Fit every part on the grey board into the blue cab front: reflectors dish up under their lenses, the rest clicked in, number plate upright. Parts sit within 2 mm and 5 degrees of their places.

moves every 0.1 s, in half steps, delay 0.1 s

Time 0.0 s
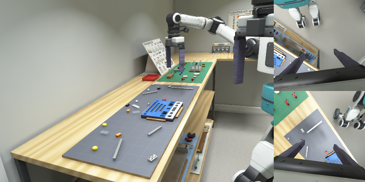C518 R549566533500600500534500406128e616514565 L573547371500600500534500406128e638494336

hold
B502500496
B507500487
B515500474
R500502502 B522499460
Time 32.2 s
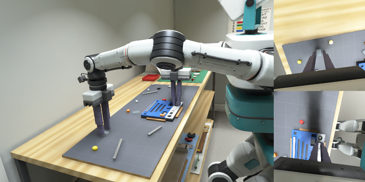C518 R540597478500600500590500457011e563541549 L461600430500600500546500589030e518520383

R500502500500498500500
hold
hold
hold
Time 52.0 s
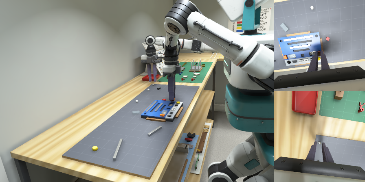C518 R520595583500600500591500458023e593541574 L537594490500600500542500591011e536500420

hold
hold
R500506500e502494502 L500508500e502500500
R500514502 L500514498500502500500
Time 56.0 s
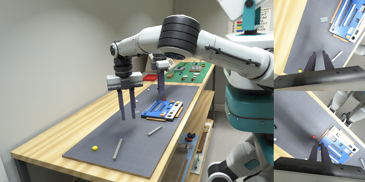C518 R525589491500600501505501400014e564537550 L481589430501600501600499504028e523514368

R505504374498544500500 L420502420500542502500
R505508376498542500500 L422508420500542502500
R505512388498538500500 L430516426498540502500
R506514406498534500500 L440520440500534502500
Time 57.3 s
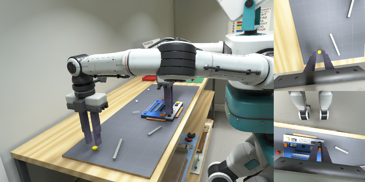C518 R527594451500600500458500409014e550536521 L456595404500600500591500458028e520524365

R500514498 L500516502
R500516498 L500520502
R500512500 L500518500
R500508500 L500514498
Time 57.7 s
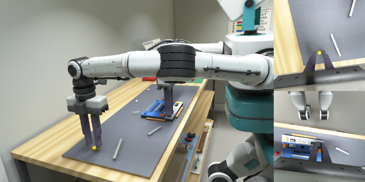C518 R527597450500600500458501409014e550538521 L456599404500600500591500458028e520526365

R500506500 L500508500
L500504500
hold
hold
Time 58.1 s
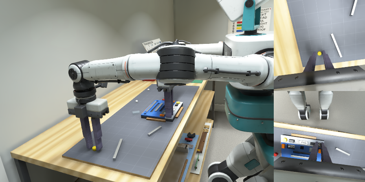C518 R527598450500600500458500409014e550538521 L456600404500600500591500458028e520526365

hold
R500500500498500500510 L500500500500500502472
R500500500498500500505
hold
hold
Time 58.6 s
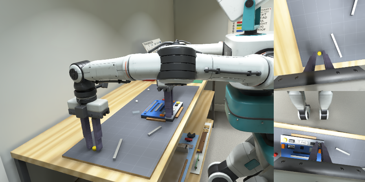C518 R527598451500600500458500409014e550538522 L456600404500600500591501458017e520526364

hold
hold
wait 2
R500476500500500500507 L500478500e502484504
R500456502500498500500 L504456502500502500500
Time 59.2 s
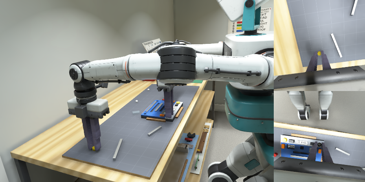C518 R527596450500600499458500409019e550537522 L456599404500600500591501458016e520525365

R500462516502492500500 L520454513500512500500
R501480532502484500500 L543468527498526498500
R501492556500474500500 L569478544498544498500
R504498574500466500500 L592482560500556498500
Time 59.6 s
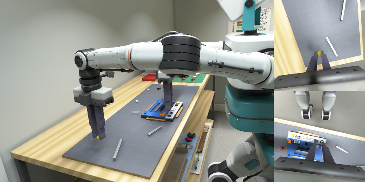C518 R527590455500600500466500406026e551535524 L462591408499600500584500445016e522521363

R504500580500460500500 L600490565500562498500
R502500578500460500500 L602498565500564498500e508484494
R502500578500462500500 L602502565502564498500e506486498
R504500580502460500500 L602500565502564498500e500488510
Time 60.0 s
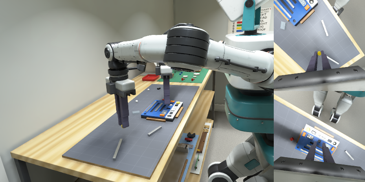C518 R528590475499600499499499400026e559537543 L486589424499600500544500410016e525516359

R504500580502460500500 L604500565500564498500
R502502578502460498500 L602502567500564498500
R502504578502460498500 L602504567500562498500
R502506578500462500500 L600506563500562498500
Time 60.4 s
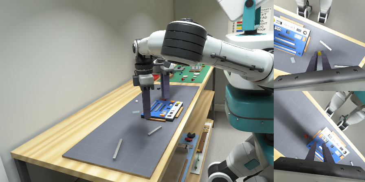C518 R529591492500600500529500404026e568539555 L509590439499600500497500400016e523514365

R504512572500466500500 L590510558500556498500
R504518560502470500500 L577516550500548498500e491496548
R501518542502478500500 L555518535500534498500e493500536
R501516526502488500500 L533514521500520498500e495502522
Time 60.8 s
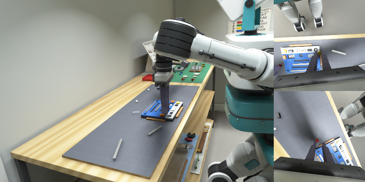C518 R529593505500600500548500413026e574542562 L525592449499600499463499407016e522513374

R500510512502494500500 L514508510502510498500
L504504502
hold
L500500500
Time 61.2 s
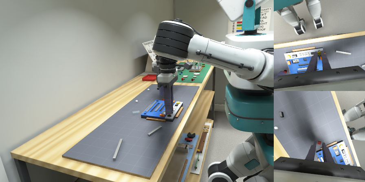C518 R529595507500600500552500415026e577543563 L527594451500600500457500410016e521514377

R500502500
R500506500498498500500 L500506500
R500512500 L500514500
R498514500500498500500 L500516500
R500516500 L498516500
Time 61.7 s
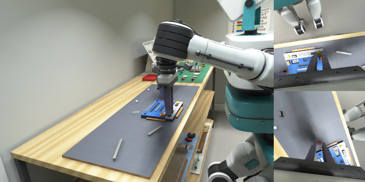C518 R529596507500600500553500415026e577543564 L527595451500600500457500410016e520514377

R500514500 L498522500
R500512502 L500524500
R498512500 L500514500
R498510500 L500502500
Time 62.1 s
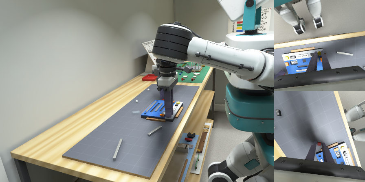C518 R529599507500600500553500415026e577545564 L527597451499600500457500409016e520516377

L500500500
hold
hold
hold
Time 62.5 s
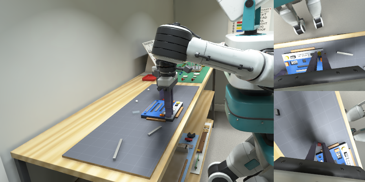C518 R529601507500600500553500415026e577546564 L527597451500600500457500410016e520516377

R500500500500500500475 L500500500500500500510
L500500500500500500508
hold
hold
hold
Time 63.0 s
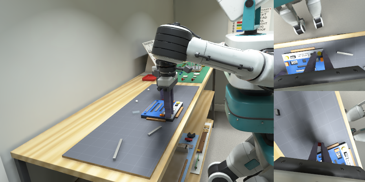C518 R529600507500600500553500415014e577545564 L527597451500600500457500410026e520516377

hold
hold
hold
R500476500e500480502 L500476500500500500505
R500454496500502500500 L496456498500498500500e510478494
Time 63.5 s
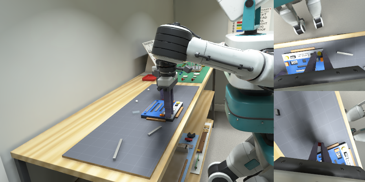C518 R529599507500600500553500415014e577544564 L527595451500600500457500410024e520515377

R500454482500514500500 L480464491500492500500e508482486
R499470462500530500500 L456486481500482500500e503496478
R498484434500552500500 L425498468500472500500e503508468
R500492414500568500500 L403500458500462500500e503512464
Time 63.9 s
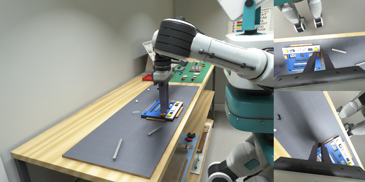C518 R529591501500600500538500408014e574540561 L520591448500600500466500406029e522513374

R500498404500574500500 L393500453500458500500e503514468
R500504406498574500500 L393502455500458500500e501512478
R500508416498568500500 L405504458500464500500
R498510428498558500500 L419504464498470502500
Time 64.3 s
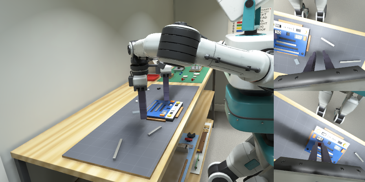C518 R529592479500600501479501402014e561537545 L495591437501600500500500400029e522517367

R499512448498542500500 L441504475498478502500
R499510468498526500500 L464504487500486502500
R500506486498512500500 L484502492500492502500
hold
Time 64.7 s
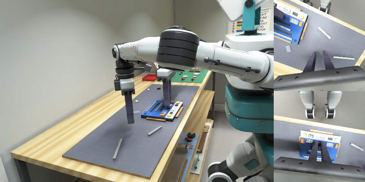C518 R529594471500600500458500409014e557538540 L486592433501600500512500401029e521518367

L500500500
hold
R502502500
R502508500
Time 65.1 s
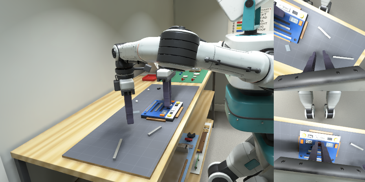C518 R529594471500600500458500409014e557538540 L486592432500600500512500401029e522518366

R502516500
R502518500
R500516500
R500518500
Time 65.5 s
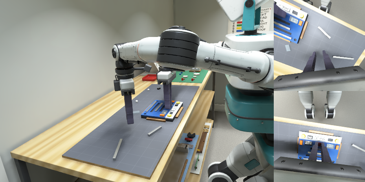C518 R529597471500600500458500409014e557540540 L486592433500600500512500401029e522518366

R500524500
R500526500
hold
hold
R500514500500500498510
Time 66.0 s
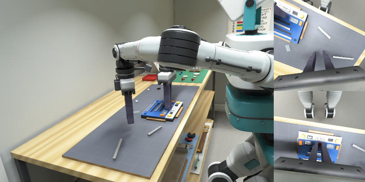C518 R529597471499600500458499409014e557540540 L487591433500600500512500401029e521518366

R500504500500500498507
R500502500
hold
hold
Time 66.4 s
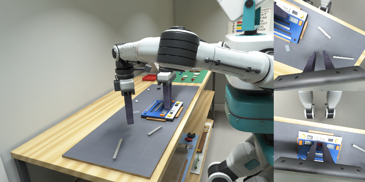C518 R529598471500600500458500409024e557540540 L486592433500600500512500401029e522518366

hold
hold
hold
R500476500 L500496510
R500456504500498500500 L503494522
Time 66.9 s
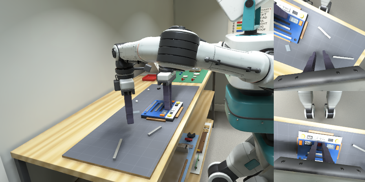C518 R529598471500600500458500409021e557540540 L486591433500600500512500401029e522518366

R497460524502488500500 L505496534
R489476550502474500500 L507498544
R482488584500456500500 L507500548
R479498611500444500500 L507500550
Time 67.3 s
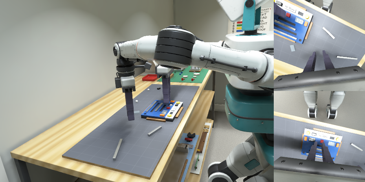C518 R527590478500600500471500404021e561537547 L487591441500600500512500401029e520518375

R477502621500438500500 L505500550
R475500621500436500500 L505500548
R475500621502436500500e553498553 L507500548
R475500621502436500500 L507500550e501494544
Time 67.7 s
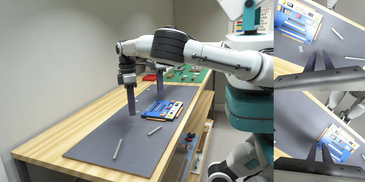C518 R523590501500600499512499401021e570539558 L488591450500600500512500401029e519518382

R475500623502436502500 L507500550
R477502623502436502500 L505500548
R475504621502436500500 L507506548
R475508619502436500500 L505506548
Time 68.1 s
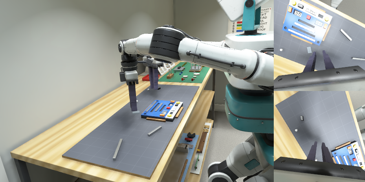C518 R517590528500600499556500417021e580539566 L490591461500600500512500401029e519518392

R477514609502442502500 L505510542
R480520593502452502500 L505516536
R486522564502466502500 L503518526
R491520538502478500500 L502516516
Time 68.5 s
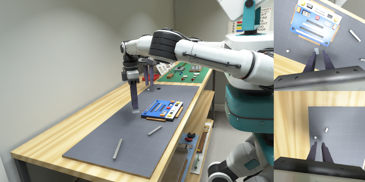C518 R512593554500600499587499451021e584541569 L491593471500600500512500401029e519520402

R494512518502488500500
L500504502
hold
hold
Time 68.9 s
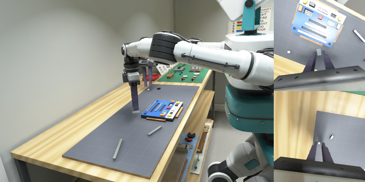C518 R511595557500600500591499458021e584541569 L491595473500600500512500401029e519521403

hold
hold
L500508500
L500516502
L500520502
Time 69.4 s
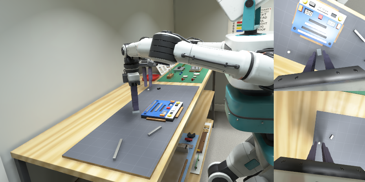C518 R511595557500600500591500458021e584541569 L491596473500600500512500401029e519522403

L500518500
L500514500
L500510500
hold
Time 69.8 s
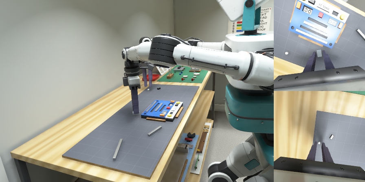C518 R511595557500600500591500458021e584541569 L491600473500600500512500401029e519524404

hold
hold
L500500500500502500470
hold
hold
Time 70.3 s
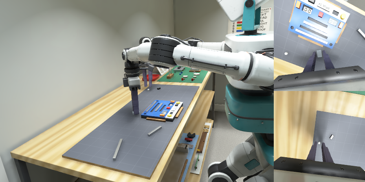C518 R511595557500600500591500458021e584541569 L491600473500600500511500401029e519524403

hold
hold
hold
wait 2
L500476500
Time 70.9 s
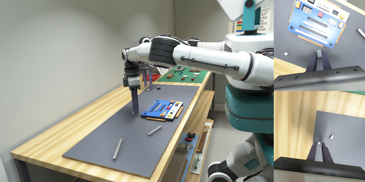C518 R511595557500600500591500458021e584541569 L491600473500600500511500401018e519524403

L502454500500496500500
L520456503500484500500
L544470509500470500500
L576482518498448500500e514462502
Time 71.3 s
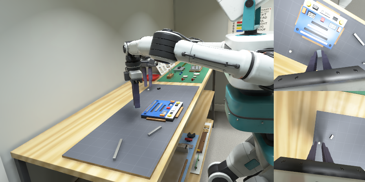C518 R511595557500600500591500458021e584541569 L495593474500600500520500402018e520520403

L601488523500432500500e518456508
L613498523500426500500
L611504523500424498500
L601508521500430498500
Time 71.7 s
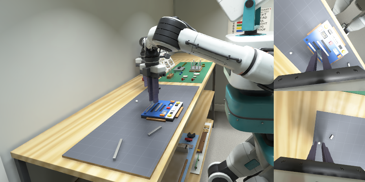C518 R511595557500600500591500458021e584542569 L516591479499600500565501424018e523511404

L584510518500440498500
L560512512502458498500
L536512509502474498500
L516506504
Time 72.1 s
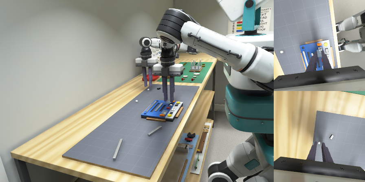C518 R511595557500600500591500458021e584542569 L533593482500600500590500456018e528506410

L506502502500496500500
hold
hold
R500506502 L498508500
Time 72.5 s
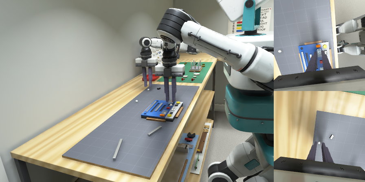C518 R511595557500600500591500458021e584542569 L534594482500600500591500458018e528506410

R500512502 L500516500
R500516500 L500516500
R500516500 L500516500
R500514500 L500522500e500504506
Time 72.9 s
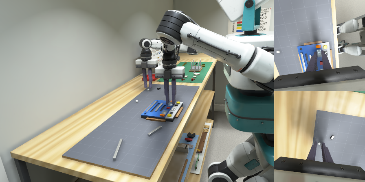C518 R511598557500600500591500458021e584543569 L534597483500600500591500458018e527507411

R500512500 L500524500e500504506
R498510502 L500516500
R498508502 L500504500
L500502500
